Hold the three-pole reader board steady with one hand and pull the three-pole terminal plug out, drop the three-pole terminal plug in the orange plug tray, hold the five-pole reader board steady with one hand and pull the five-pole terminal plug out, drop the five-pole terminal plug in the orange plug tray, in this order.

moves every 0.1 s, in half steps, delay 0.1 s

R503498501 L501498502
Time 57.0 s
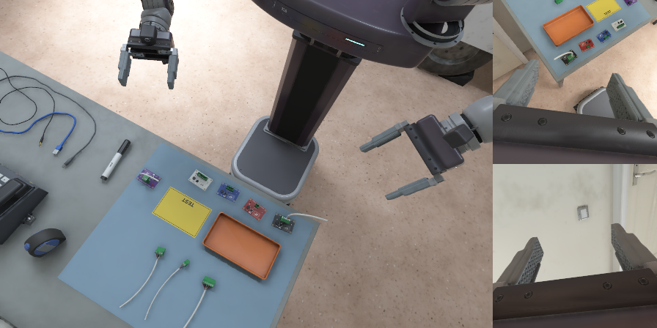C567 R454627352499507400600503500094e449555410 L575621301436573479468499595094e610512329

R503496496499494510500 L489500506501504497500
R505494488497484527492 L470502512501508490500
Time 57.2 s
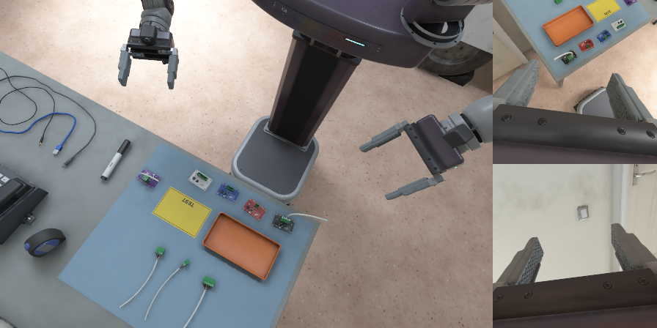C567 R454627352499507400600503500094e449555410 L575621301436574479468499595094e610511329

R505494481495476541500 L448504517503512485500
R506494478495472549495 L434504521503514480495
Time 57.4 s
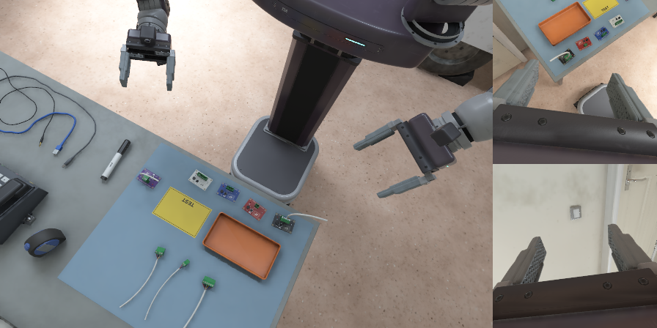C567 R455626350507506400598517508086e449555409 L570622302439577482472500596094e607511329

R505492477493468554500 L424504524500514479500
R505492477492466555496 L418504525497512479500
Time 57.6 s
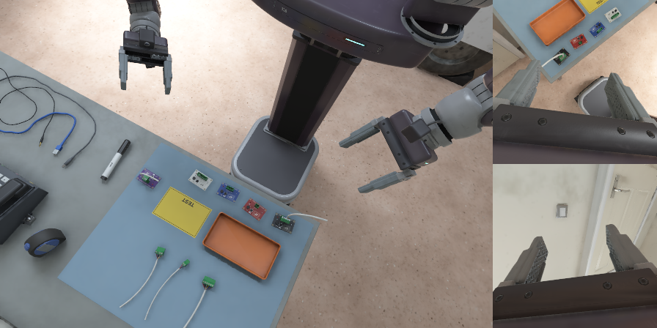C567 R456626347517506402592536518081e450555407 L562623304444582486477501597089e600509331

R505492477490466556500 L415502524495510482500
R504492477486466558495 L415502524491506487500
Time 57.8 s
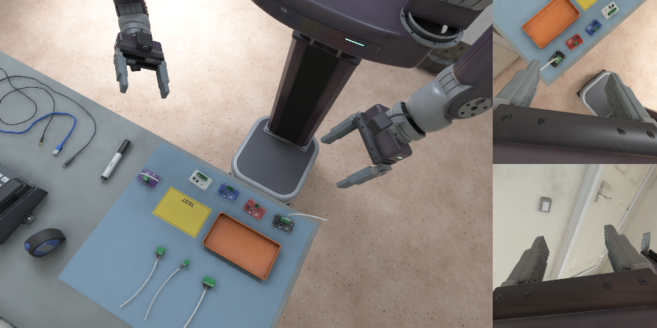C567 R456625344528508404579555527077e450554404 L553623307451586487482504598089e592508334

R504490477486464558500 L414502522487500489500
R502492478485464556495 L414500522486496492494
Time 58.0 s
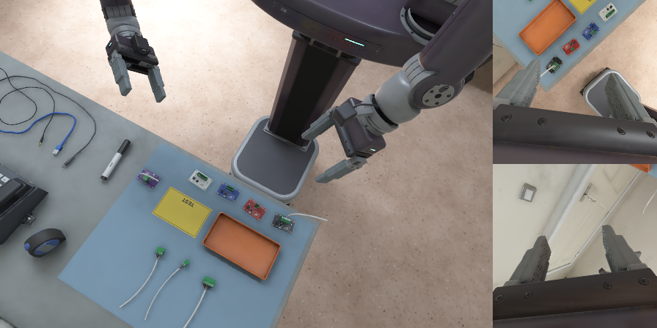C567 R456625341539510408560572533072e450553401 L544624309455588484483509598089e585508338

R500492479483464555500 L413498521486492496500
R498492480482464554495 L413498521487490501500
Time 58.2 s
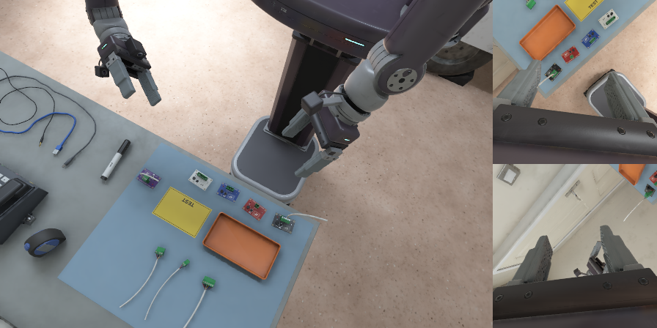C567 R456624339549514414538585536067e451552397 L534624311459589479482515597083e580510344

R498494483483470544500 L427498520489492504500
R499494489487480530500 L452498517493494504500
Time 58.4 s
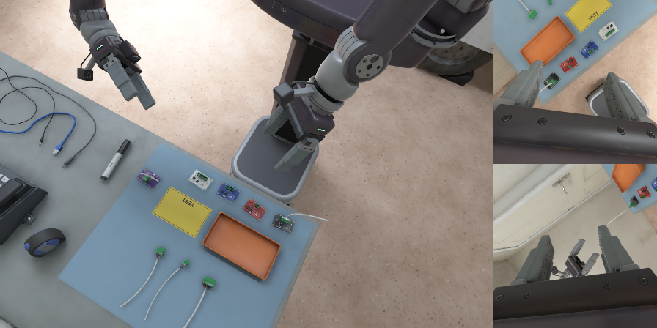C567 R455623337557519420516593533062e451552394 L524625313460588473478520596083e578515351

R501496493491486521500 L469498510496494505500
R499496494494488517500 L472500507494494506500e494520510
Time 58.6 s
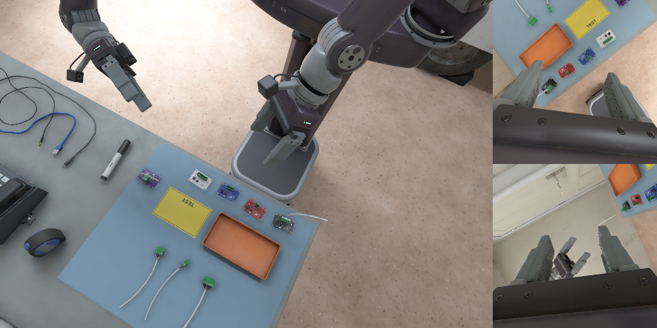C567 R455623336560521423505595530062e451551393 L520625314460587470476521595083e580520356

R498496492494488517500 L470500508494494506500
R498496492493486520495 L462498510494494506500
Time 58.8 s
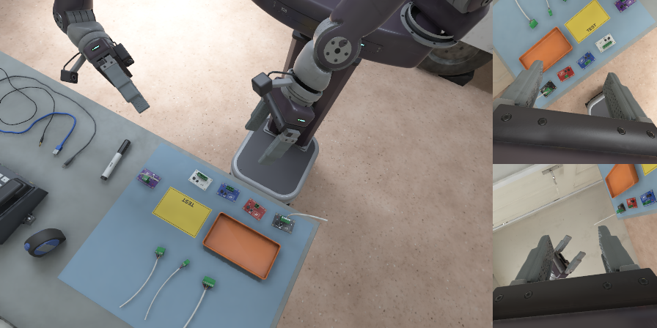C567 R454623335562523425497596527062e451551392 L517625315460586468474523594083e580523357

R495496491486478533500 L445496512491490509500
R491494489480468546496 L427498517489484513495
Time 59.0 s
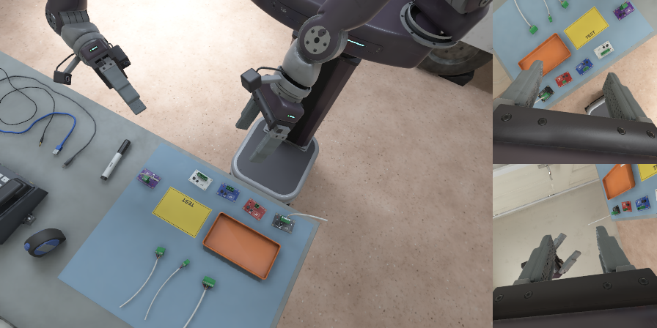C567 R454623334565527429487596524057e452551390 L512625315459584464470525592083e578524358

R487494484477462549500 L416498521489480517500
R482494485477462549495 L415498520490478519500e444536515
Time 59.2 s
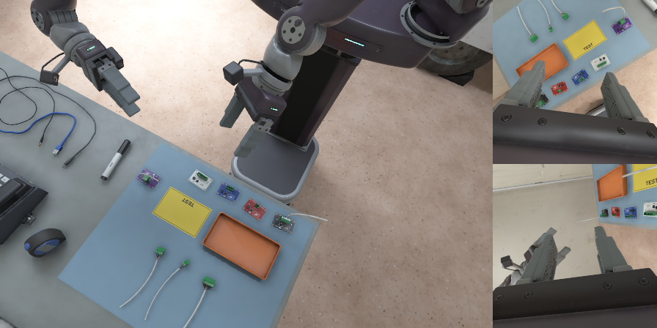C567 R452622332568533435466593512053e452550388 L503625317458580457463528589078e575529360

R481494486475460550500 L416496517490478524500
R480494488475460550494 L418496518491478525500e442536516
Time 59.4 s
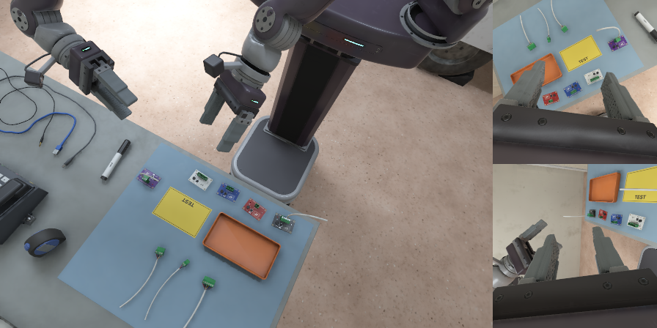C567 R450622330571541442449586498048e453551386 L493625319456575451454528584078e569533361

R481494490476460548500 L426496518493478524500
R479496491476458548495 L428496519493478524491e441538517
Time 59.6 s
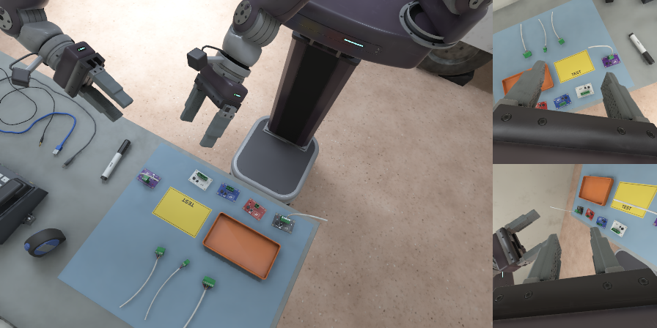C567 R447621329571549449435574481042e454550384 L484625321454569444444526579078e563537363

R475496491476456548500 L432498517494478526500
R473494492476456548495 L432496517496480525500
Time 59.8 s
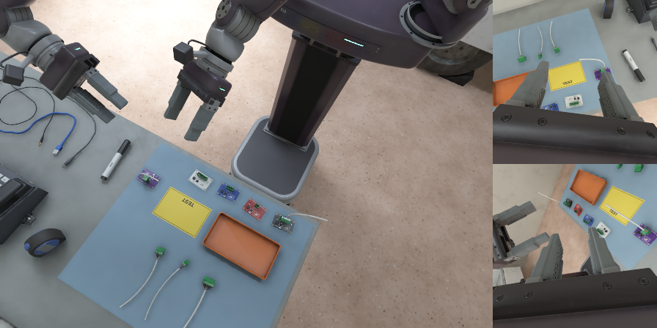C567 R445621328569557455428559463037e454550382 L476625323453564439435523573069e556541365

R471494493478456547500 L435496515496480525500
R472494495480456546492 L439496513496480525500
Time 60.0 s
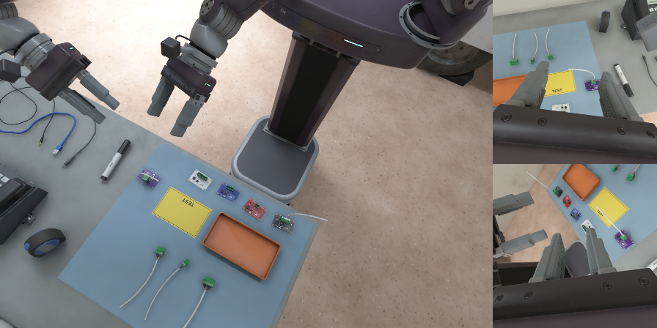C567 R441621327565565461426541446032e455549380 L468625324453558434428518567069e551546367

R473494497480456543500 L441496514497480527500
R473494497483458539500 L441498514497482527500
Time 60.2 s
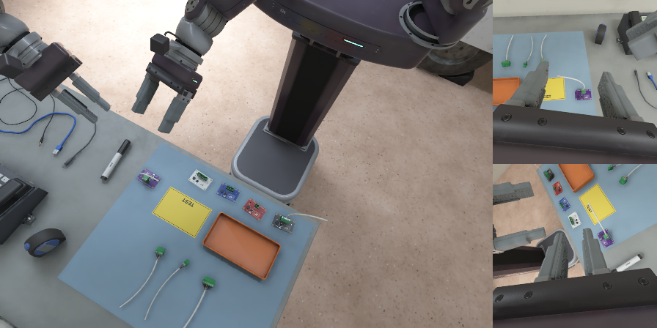C567 R437620326559573466431524432024e456548379 L461625325453553429422512561069e546552369

R475496496485464536500 L451498511496484523500
R480496497487470530500 L462498510498486517500
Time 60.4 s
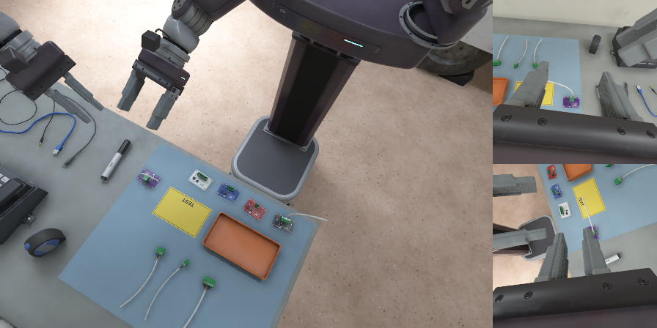C567 R434620326553579470440510421024e457547377 L454625327453547425417505555069e541559371

R490496499495480519500 L481498506500492512500e476522506
hold
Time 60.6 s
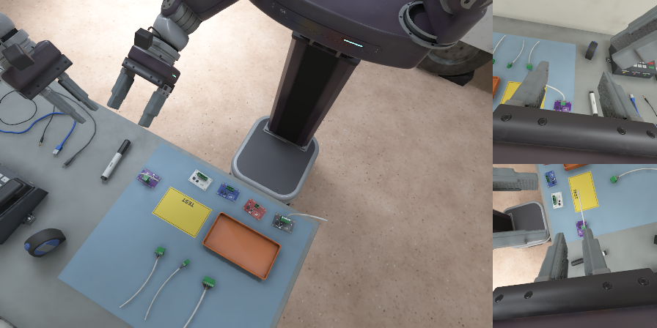C567 R432620326548583472448501414024e458546377 L450625328455545423414501551069e538564372

hold
hold
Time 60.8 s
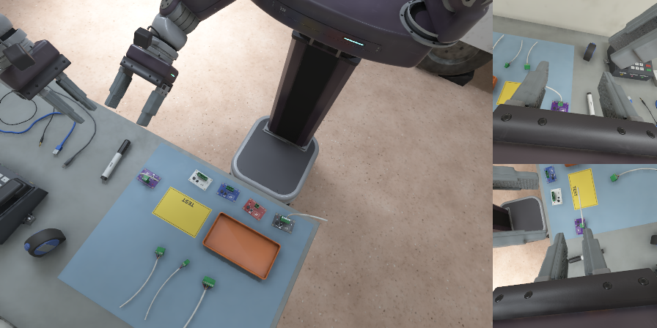C567 R432620325547584473450501414024e458545376 L450625328454544423414500551069e537564373

hold
hold
R504498503498500501500
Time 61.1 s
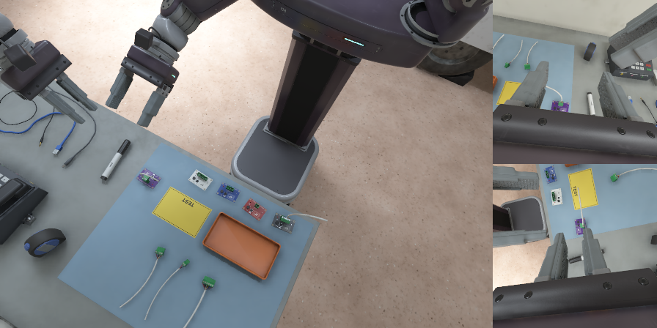C567 R432620325547584473449501414024e458546376 L450625328454544423414500551069e537564373

R506496503 L505496502
hold
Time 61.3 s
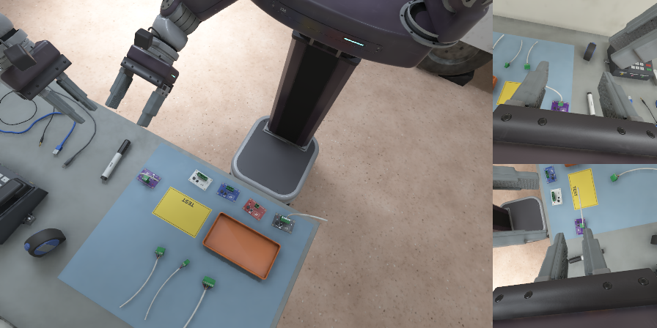C567 R432620325547584473449500414024e458545376 L450625328454544423414500551069e537564373

hold
hold
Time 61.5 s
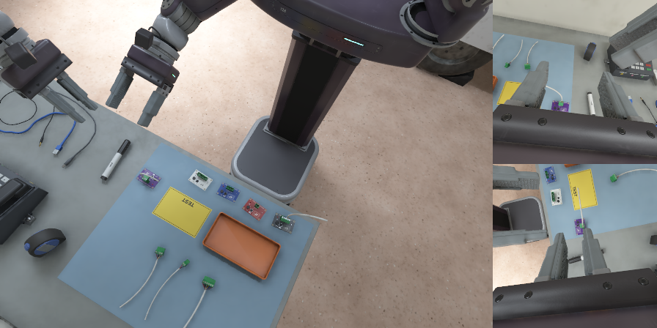C567 R432619326547584472449500414024e458544377 L450625328454544423414500551069e537564373

hold
hold
R504504503e497510499 L504504500e498510501
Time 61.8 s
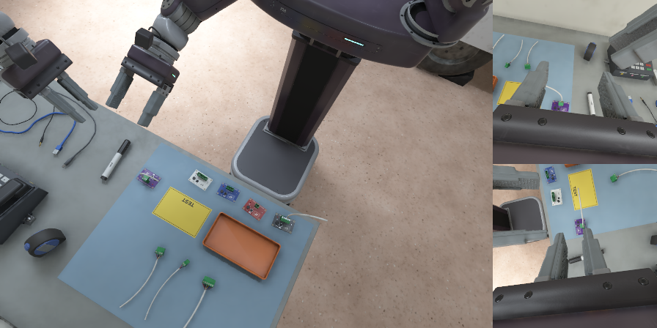C567 R432620326547584472449500414024e458545376 L450625328454544423414500551069e537564373

R504516503e497522499 L505516502e498520501
R503528501e497534499 L504528503e498530501
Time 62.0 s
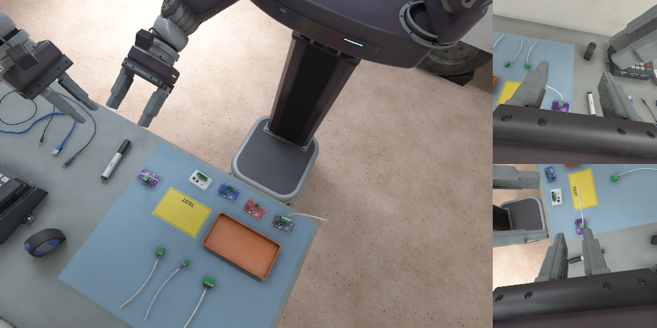C567 R432621326547584473449500414024e458545377 L450626328454544423414500551069e537565373

R503536501e497540499 L503534501e497538499
R503540501e497544499 L502540499e497544499
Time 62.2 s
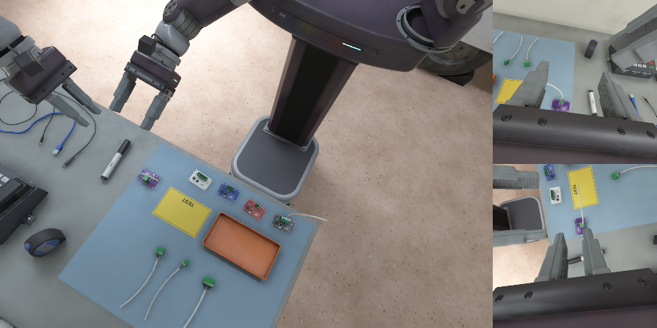C567 R432625326547584473449500414024e458548376 L450630328454544423414500551069e537568373

R504542500e497546499 L503544501e497548499
R504538500e497544499 L504540503e498544501
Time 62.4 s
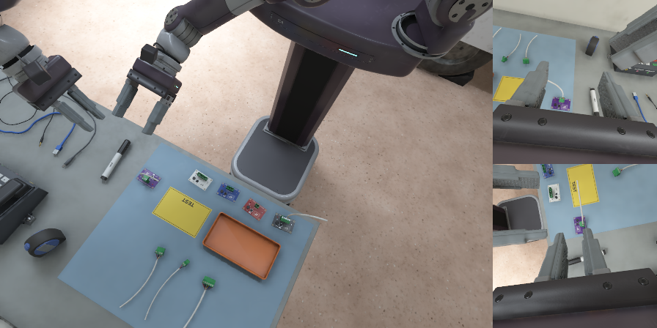C567 R432630326547584473449500414024e458553376 L450635328454544423414500551069e537572373

R503536501e497542499 L505536502e498540501
R504534503e498540501 L504534500e497538499
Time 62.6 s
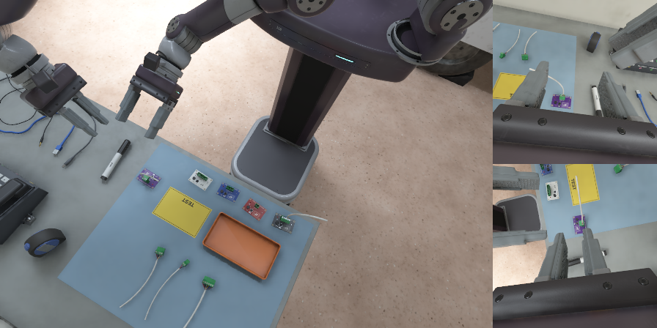C567 R432634326547584473449500414024e458557376 L450639328454544423414500551069e537577373

R504536503e498542501 L503536501e497542499
R503534501e498542501 L503536501e498542501
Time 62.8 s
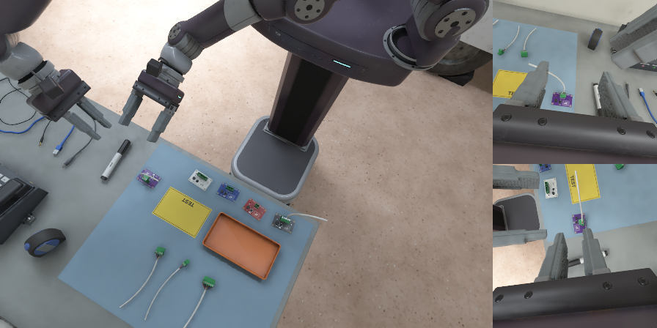C567 R432638326547584472449500414024e458561376 L450643328454544423414500551069e537581373

R503536501e497544499 L503536501e497542499
R503536501e497544499 L503536501e497540499
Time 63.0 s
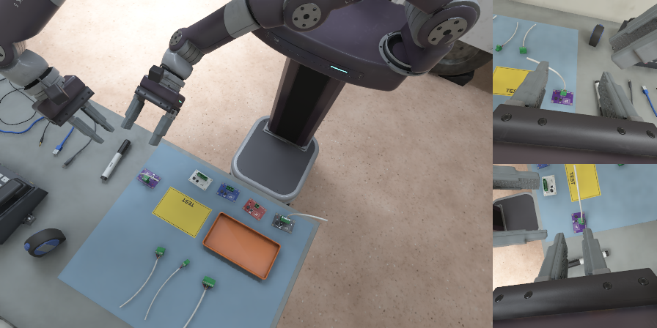C567 R432642326547584472449500414024e458566376 L450648328454544423414500551069e537586373

R503536501e497542499 L503534501e498540501
R503534501e497540499 L503534501e498538501
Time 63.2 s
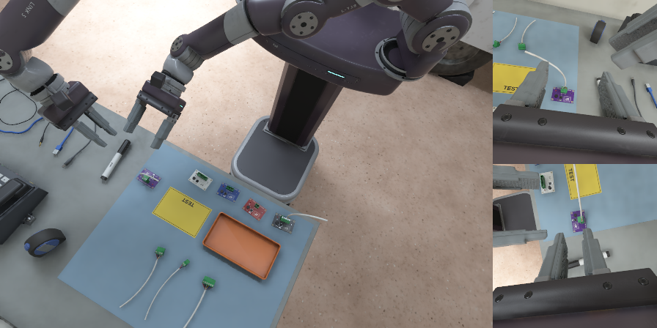C567 R432647326547584473449500414024e458570376 L450652328454544423414500551069e537590373

R503532501e498540501 L504534500e498538501
R504532503e498540501 L504532500e500538500
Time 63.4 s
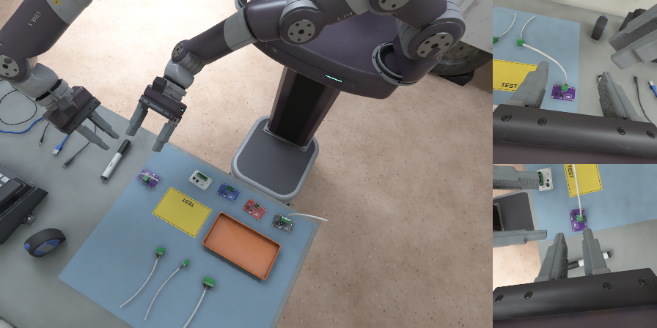C567 R432651326547584473449500414024e458574376 L450656328454544423414500551069e537594373

R504534503e498540501 L503534501e498540501
R503536501e497542499 L503536501e497540499
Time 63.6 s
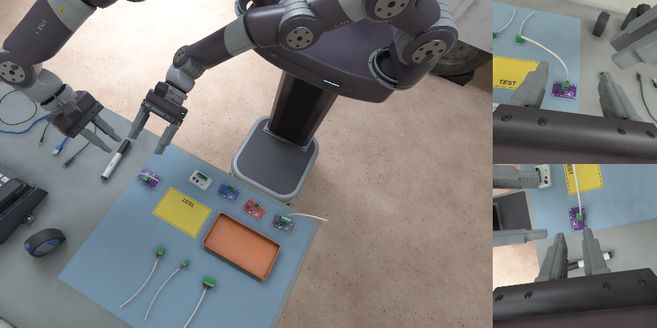C567 R432655326547584472449500414024e458578376 L450660328454544423414500551069e537598373

R503534501e497540499 L503534501e498538501
R504532500e497538499 L503532501e498536501
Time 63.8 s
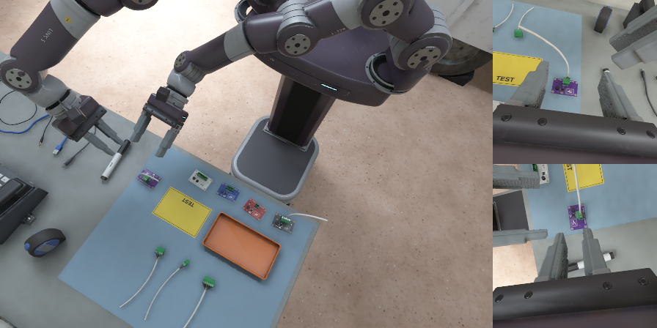C567 R432659326547584473449500414024e458582376 L450664328454544423414500551069e537602373

R504530500e497536499 L503530501e498536501
R503528501e497536499 L503528501e498534501
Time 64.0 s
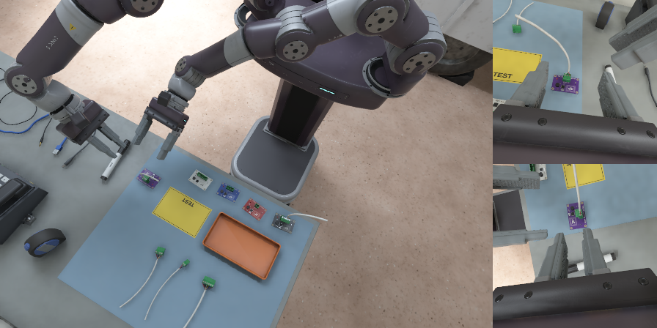C567 R432663326547584473449500414024e458586376 L450668328454544423414500551069e537606373

R503530501e498536501 L503530501e498534501
R503530501e498536501 L503530501e498534501
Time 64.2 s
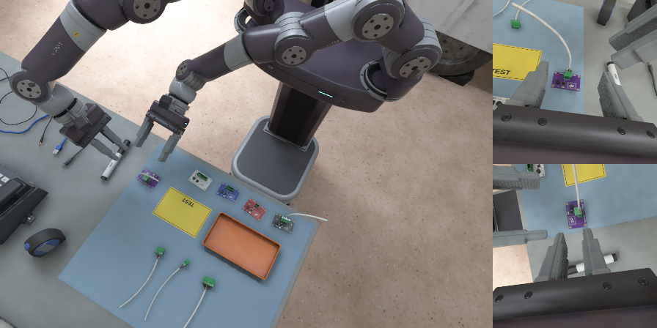C567 R432666326547584473449500414024e458590376 L450671328454544423414500551069e537609373

R503526501e498534501 L503526501e500532500
R503520501e501530502 L503520501e503526501
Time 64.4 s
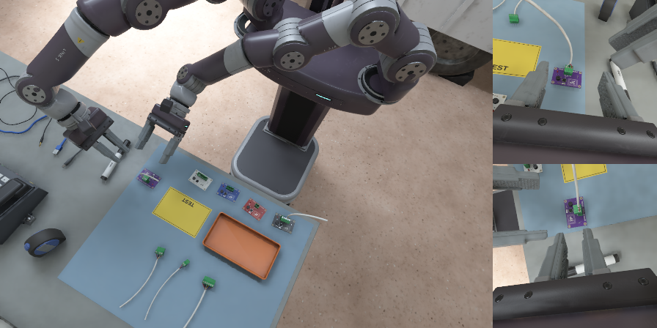C567 R432670326547584472449500414024e458593376 L450675328454544423414500551069e537613373

R504510503e501522502 L503510501e500518500
Re499512503 Le498508501
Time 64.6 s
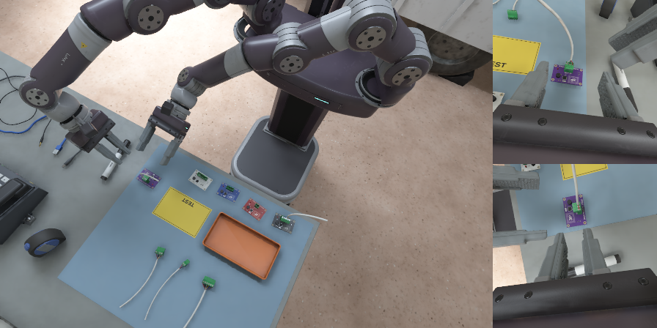C567 R432672326547584472449500414024e458596376 L450677328454544423414500551069e537616373

hold
hold
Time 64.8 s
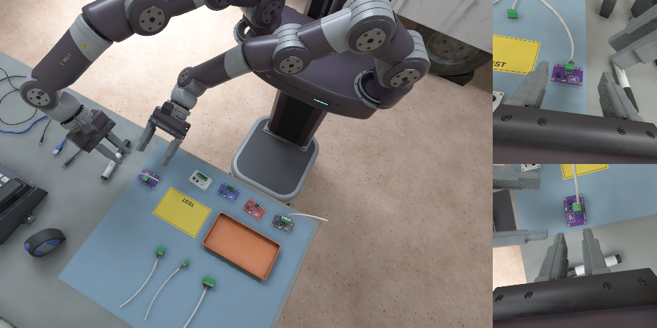C567 R432672326547584472449500414024e458597377 L450677328454544423414500551069e537617373

hold
hold
L497506481
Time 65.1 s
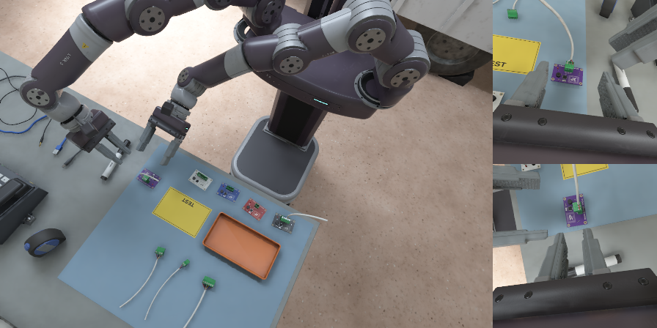C567 R432672326547584472449500414024e458597377 L450677328454544423414500551069e537617373

L489516463
L485522456
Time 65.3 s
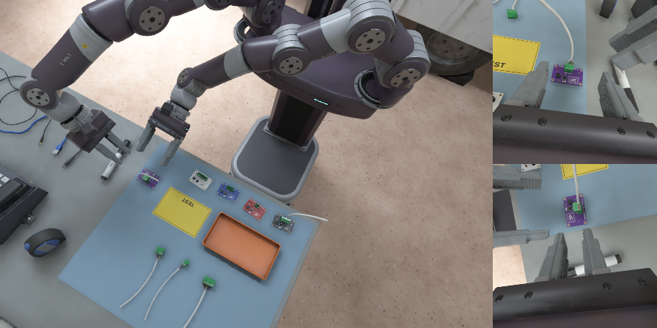C567 R432672326547584472449500414024e458597377 L450677326454544423414500551069e536617372

R504500498 L486524458498502501500e480524477
R512500493 L487524464
